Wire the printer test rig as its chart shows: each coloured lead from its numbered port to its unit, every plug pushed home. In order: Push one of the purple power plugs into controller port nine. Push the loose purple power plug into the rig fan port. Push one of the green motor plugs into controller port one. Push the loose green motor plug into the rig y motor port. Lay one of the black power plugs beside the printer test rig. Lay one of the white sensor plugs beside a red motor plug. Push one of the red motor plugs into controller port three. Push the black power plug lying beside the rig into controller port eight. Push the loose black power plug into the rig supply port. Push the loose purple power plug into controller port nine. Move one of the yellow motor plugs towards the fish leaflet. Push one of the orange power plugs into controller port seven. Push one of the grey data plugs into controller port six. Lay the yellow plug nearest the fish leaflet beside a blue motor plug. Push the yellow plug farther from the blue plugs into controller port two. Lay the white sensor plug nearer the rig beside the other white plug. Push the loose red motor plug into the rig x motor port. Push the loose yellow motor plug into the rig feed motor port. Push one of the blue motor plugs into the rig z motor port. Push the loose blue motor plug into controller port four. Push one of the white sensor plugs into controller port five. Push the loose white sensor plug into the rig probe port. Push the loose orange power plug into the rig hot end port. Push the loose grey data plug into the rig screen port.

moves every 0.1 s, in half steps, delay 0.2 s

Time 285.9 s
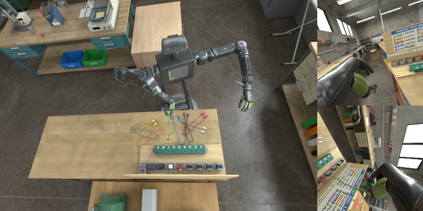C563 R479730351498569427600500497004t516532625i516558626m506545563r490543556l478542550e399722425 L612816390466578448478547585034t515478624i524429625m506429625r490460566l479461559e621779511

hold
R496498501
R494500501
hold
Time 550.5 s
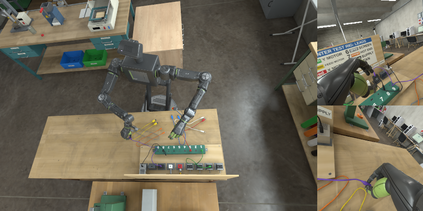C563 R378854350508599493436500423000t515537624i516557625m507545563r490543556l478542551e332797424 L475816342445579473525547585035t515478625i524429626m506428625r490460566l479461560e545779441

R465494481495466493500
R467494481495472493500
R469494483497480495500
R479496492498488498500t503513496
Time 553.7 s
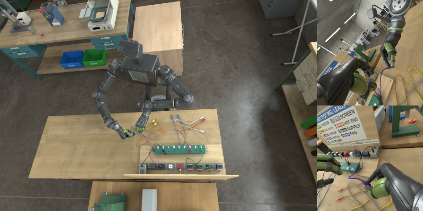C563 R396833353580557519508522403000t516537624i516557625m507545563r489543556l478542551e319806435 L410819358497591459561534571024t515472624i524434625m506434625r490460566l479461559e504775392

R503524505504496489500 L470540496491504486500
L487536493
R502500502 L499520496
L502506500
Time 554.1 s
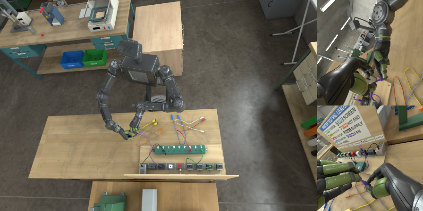C563 R398838354584548525514525404000t516537624i516557625m507545563r489543556l478542551e322812436 L403827358506588454567531567024t515472624i524433625m506434625r490460566l479461559e493778387

hold
hold
hold
L500498502
R502496502 L500498500
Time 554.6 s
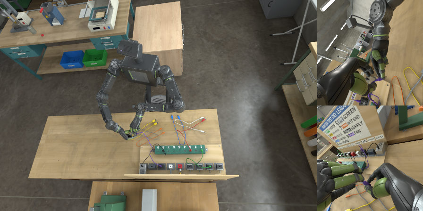C563 R398838354584548525514525404000t516537624i516557625m507545563r489543556l478542551e323812436 L403829357505589454567531567024t515472624i524433625m506434625r490460566l479461559e493780387

L502500500
hold
hold
R500496502
hold
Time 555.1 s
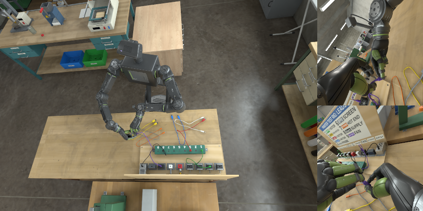C563 R398838354584548525514525404000t516537624i516557625m507545563r489543556l478542551e323812436 L403830357505589454567531567024t515472624i524433625m506434625r490460566l479461559e493780387

R500498502
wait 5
Rt500513495 L498506498500500502500
L499516496501500504500
L499520496503502507500
L497518495503502507500
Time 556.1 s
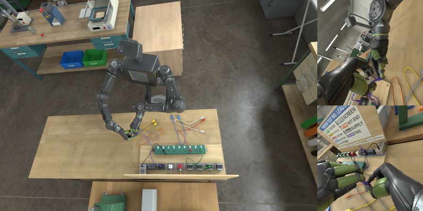C563 R398838354584548525514525404000t515537624i516557625m507545563r489543556l478542551e323812436 L403831356504589454567532567024t515472624i524433625m506434625r490460566l479461559e494781387

L496516497501500504500e498506500
L496512499
L496506499
hold
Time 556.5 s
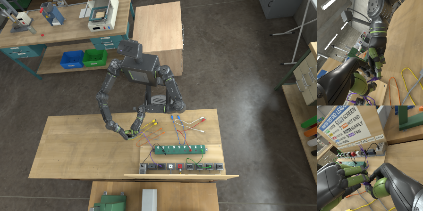C563 R398838354584548525514525404000t515537624i516557625m507545563r489543556l478542551e323812436 L402835355501589455566533567024t515472624i524433625m506434625r490460566l479461559e494783388

hold
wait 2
L501498506494496501500t500495500i500504500m500505500
L499500506490494500500
L499500506494494499500m500505500
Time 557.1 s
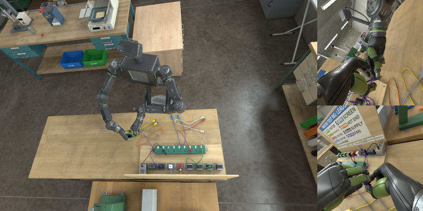C563 R398838354584548525514525404000t515537624i516557625m507545563r489543556l478542551e323812436 L402836355501589455566534567024t515472624i524434625m506434625r490460566l479461559e493784387

Lt500496500i500504500m500505500
L499498504498500500500t500496500m500505500
Lt500496500i500504500m500505500
Li500504500m500505500
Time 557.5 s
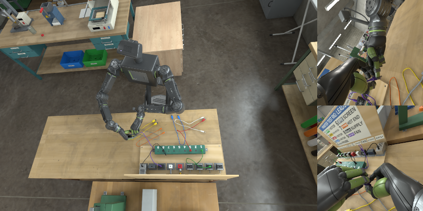C563 R398838354584548525514525404000t515537624i516557625m507545563r489543556l478542551e323812436 L402836355503587451564536568012t515467624i524439625m506441625r490460566l479461559e492785387

Lt500501500i500504500m500505500
Rt503513496 Li500504500m500505500
Li500505500m500500499
Li500505500
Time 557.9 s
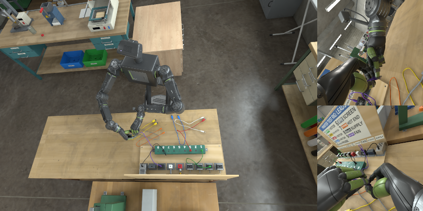C563 R398838354584548525514525404000t515537624i516557625m507545563r489543556l478542551e323812436 L402836355502587451564536568006t515465625i524443625m507445626r490460566l479461559e492785387

Lt500494499i499500500m500503499
L502498502t501489497i499502498m499506498r500499497l500500498
Rt501510497i501490497 Lt501492498i499500499m500504499r500500497
Rt500503499i500497499 Lt501492498i500503499m500504499r500500497l500500497
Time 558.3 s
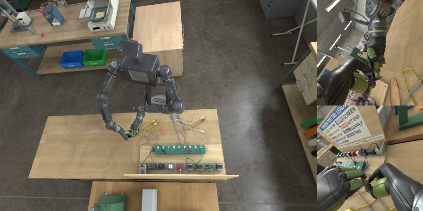C563 R398838354584548525514525404000t515537624i516557625m507545563r489543556l478542551e323812436 L402836355502587451564536568005t515466625i524445626m507447625r490460566l479461559e492785387

Rt500499500i500501500 Lt501492498i499503499m500505499r500500497
Rt500497500i500503500 Lt501491498i499504499m499505498l501499498
Rt501495500i500505500 Lt501490497m499505497r500500497l501499498
Rt500492500i499507500m500498503r500500503l501498503 Li499504499m499505497r500499497l501499498
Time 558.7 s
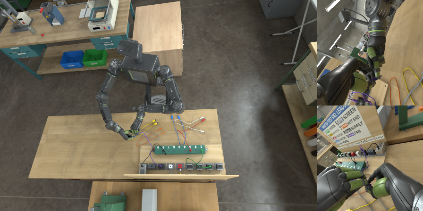C563 R398838354584548525514525404001t515536624i516559625m507545563r489543556l478542551e323812436 L402836355503587451564536568003t515465625i523445625m507448626r490460562l478460556e492785387

Rt500494500m500499504r500499504l500499503 Ll500500498
Ri500502500m500499507r500498507l501498505 Lm500505498r500499497l500500498
Rm500500504r500499504l500499503
Ri500499500r500500504
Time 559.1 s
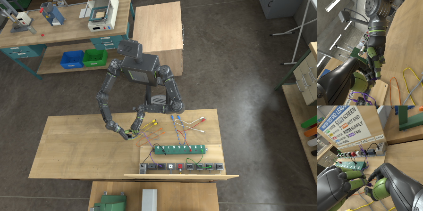C563 R398838354584548525514525404011t515529624i515566625m507544566r490542559l478541554e323812436 L402836355502587451564536568002t515464624i523445625m506449625r490459559l479459553e492785387

Rm500500502r500500502l500500502 Lr500499499l500499499
Rr500500502
Rm500500502r500500502
Rt500493500i500506500m500500502l501500502 Lt500490497m499506497r500499500
Rm499500502r500499501 Lt501489496i499505498
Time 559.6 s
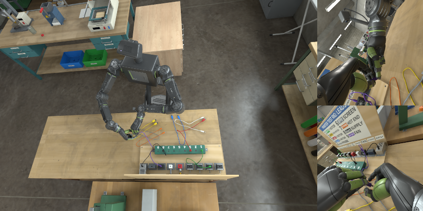C563 R398838354584548525514525404011t515528624i515566625m507544571r490541565l478540558e323812436 L402836355502587451564536568002t515464624i523446626m507448626r490458556l478458551e492785387

Rt500495500m499500502 Lr500499499
R500498502m500500502
hold
Rm500500501
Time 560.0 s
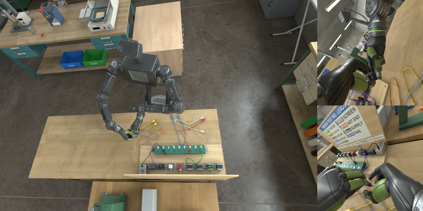C563 R398838353584548525514525404021t515522624i515572625m506543574r490540566l479539559e323812436 L402836355502587451564536568002t515464624i523446625m507449625r490457556l478458551e492785387

R499496504
R494494501
R484490499
R468480495
R452474494498500500500 L502496500500500498500
R430468504489504506500 L516496491502498492500
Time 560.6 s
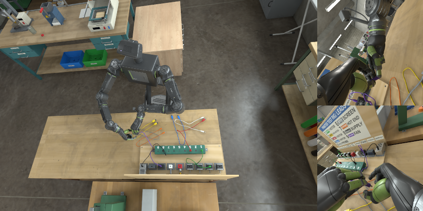C563 R396838353584548525514525404021t515522624i515572625m506543574r490540566l479539559e322812436 L402836355502587451564536568002t515464624i523446625m507449625r490457556l478458551e492785387

R412466522481508512500 L535494481501494484500
R404468539477510514500e423482564 L558496467501492474500
R406476550477510514500 L574498456503492468500
R407480552478510516500 L582502448503492466500e525470507
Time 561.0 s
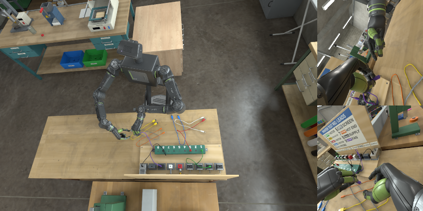C563 R382832353582553519510518402021t515522624i515572625m506543574r490540566l479539559e314809441 L406836353509587452565532569002t515464624i523446625m507449625r490457556l478458551e493783387

R407480552480510516500 L583508444503494464500
R408480550480512516500 L580508439503496464500
R410482551480512516500 L576506438503496464500
R409478553480512516500 L568502430501496464500t500487496i499505498m499507497e494480499
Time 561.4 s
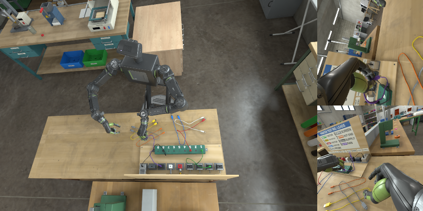C563 R358827365575566500500500400021t515522624i515572625m506543574r490540566l479539559e296804464 L426837340536582455567511573001t516464624i523446625m507449625r490457556l478458551e499777390

R409480553480514518500e465472589 L556506428501498464500t501485496i499506498e475484493
R409482553482514519500e471462588 L534524446501500464500t501485495m499508496
R410478551482514517500 L512544470503500468500
R410484551482514517500 L502550488503500478500t500486495
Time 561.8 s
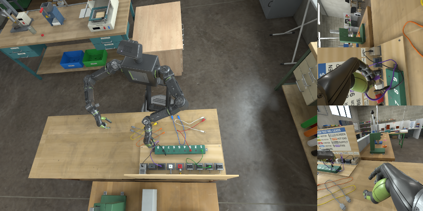C563 R338824375565574482490485402021t515522624i515572625m506543574r490540566l479539559e288797483 L440838325557570457566492575000t516462624i523448625m506449626r490457556l478458551e495774388

R410480551482514519500 L498534498t500488496m499507497
R411480553484516519500 L501516504t499490497i500503499m500506497
R413480553484516517500 L503504505
R412480551484516517500
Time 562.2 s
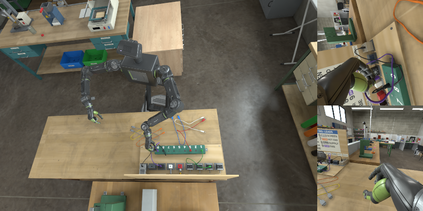C563 R317820385552578465483470406021t515522624i515572625m506543574r490540566l479539559e286788502 L441847322566562458564482575000t517462624i523449625m506449626r490457556l478458551e490778386

R415482548486516518500 Lm499507497
R428486540489514516500
R447488530491512512500
R472494517
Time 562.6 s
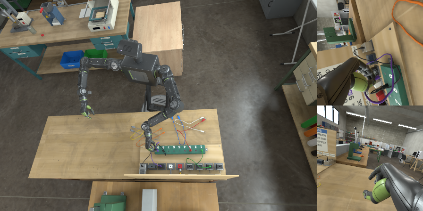C563 R298817395537579451476457413021t515522624i515572625m506543574r490540566l479539559e287777515 L441847323566562458564482575000t517462624i524449625m507449626r490457556l478458551e490778386

hold
R502498502500500502500
hold
hold
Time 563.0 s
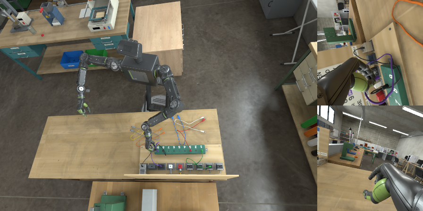C563 R292816397532579447475454415021t515522624i515572625m506543574r490540566l479539559e288775517 L441847323566563458564482574000t517462624i523449624m506449626r490457556l478458551e490778386

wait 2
R505498503 L504498501
R508498502
L504498501
L504498501
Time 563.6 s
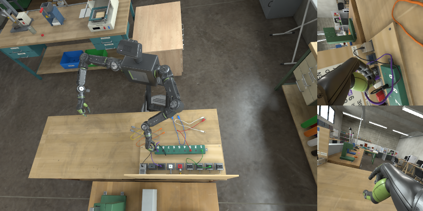C563 R292816397531579447475453415021t515522624i515572625m506543574r490540566l479539559e288775517 L441847323566563458564482575000t517462624i523449624m506449626r490457556l478458551e490778386

hold
hold
L504502499513498507500
L505506497524496513500
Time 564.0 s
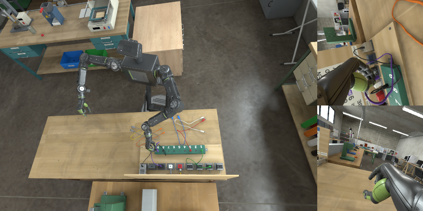C563 R293816397531579447475453415021t515522624i515572625m506543574r490540566l479539559e288775517 L441847323566563458564482574000t517462624i523449624m506449626r490457556l478458551e490778386

L505506497529494516500
L502508498527494516500
L502504498518496512500
hold
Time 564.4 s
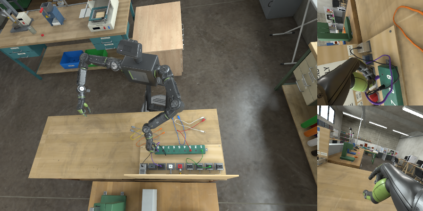C563 R293816397531579447475453415021t515522624i515572625m506543574r490540566l479539559e288775517 L441849322561574472564475573000t517462624i523449624m506449626r490457556l478458551e491778387

hold
hold
L502500502
L502502500
L502506500
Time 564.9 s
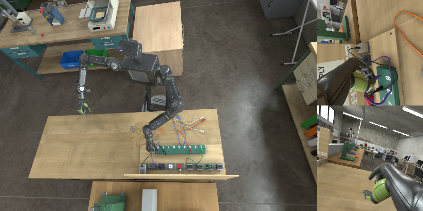C563 R293816397532579447475453415021t515522624i515572625m506543574r490540566l479539559e288775517 L441850322559578477564474573000t517462624i523449624m506449626r490457556l478458551e491778387

L502508502
L503510505
L505510505
Lt499488496i499503499m499507496
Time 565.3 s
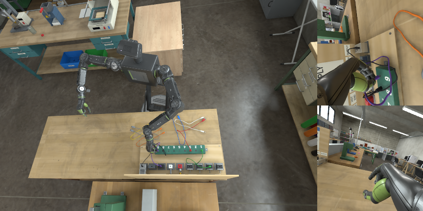C563 R293816397531579447475453415021t515522624i515572625m506543574r490540566l479539559e288775517 L441851322559577477564474573000t517462624i523449624m506449626r490457556l478458551e491779387

L505508503t499487495m499508496
Lt499485495i499504499
Li499504498
L505506503t500484494i499505498m500508496
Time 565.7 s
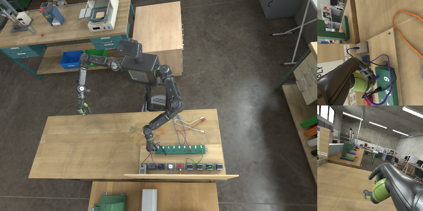C563 R293816397531579447475453415021t515522624i515572625m506543574r490540566l479539559e288775517 L441852323559577476564474573000t517462624i523449624m505450626r490457556l478458551e491780387

L505512503t500483493m500509495
L505520503e496504499
L507526504e496508499
L509530504e496510499
